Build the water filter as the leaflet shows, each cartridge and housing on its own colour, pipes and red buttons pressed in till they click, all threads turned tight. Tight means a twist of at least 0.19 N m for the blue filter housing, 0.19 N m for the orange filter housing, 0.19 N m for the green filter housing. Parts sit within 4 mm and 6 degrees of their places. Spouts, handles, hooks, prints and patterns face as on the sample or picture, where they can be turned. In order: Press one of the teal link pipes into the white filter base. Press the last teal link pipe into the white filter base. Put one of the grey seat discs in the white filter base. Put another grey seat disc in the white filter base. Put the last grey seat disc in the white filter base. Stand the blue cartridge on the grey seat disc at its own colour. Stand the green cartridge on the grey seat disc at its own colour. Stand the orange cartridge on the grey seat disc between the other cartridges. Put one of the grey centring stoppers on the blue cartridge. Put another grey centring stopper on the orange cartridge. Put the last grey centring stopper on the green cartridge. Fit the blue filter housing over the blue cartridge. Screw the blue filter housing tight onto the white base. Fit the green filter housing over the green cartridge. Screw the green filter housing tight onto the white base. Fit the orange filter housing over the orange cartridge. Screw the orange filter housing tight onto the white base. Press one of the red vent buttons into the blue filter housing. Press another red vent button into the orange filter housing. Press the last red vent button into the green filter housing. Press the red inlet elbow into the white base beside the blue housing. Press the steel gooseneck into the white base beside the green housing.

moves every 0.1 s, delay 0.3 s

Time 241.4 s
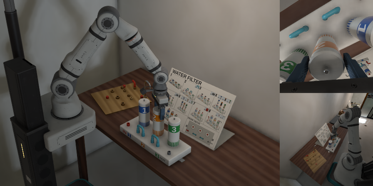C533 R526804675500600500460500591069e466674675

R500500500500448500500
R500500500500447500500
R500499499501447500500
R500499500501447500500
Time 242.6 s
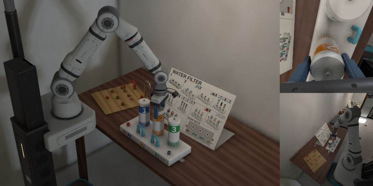C533 R525804674500600499454499411060e466674675

R501500501499554500500
R502500502499554500500
R502500502499554500500
R502500502499555500500
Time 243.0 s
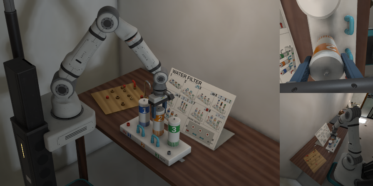C533 R525804674500600500418500442059e466674674

R503500502499555500500
R503500502499554500500
R503500502499554500500
R504500502499554500500
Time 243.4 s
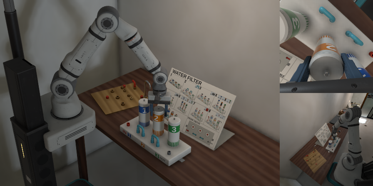C533 R525804674500600500402500518059e466674674

R504500502499554500500
R504500501499555500500
R504500501499555500500
R505500501499554499500
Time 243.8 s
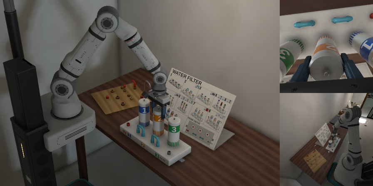C533 R525804674500600500444499583059e466674674

R505500500499554499500
R505500500499554500500
R504500499498554500500
R504500499498554500500
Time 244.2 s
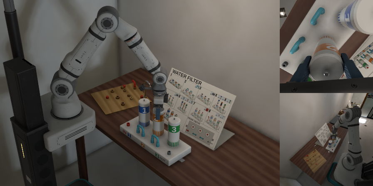C533 R525804675500600501520499598059e466674674

R504500499498554500500
R504500499498555500500
R503500498498555501500
R503500498498554501500
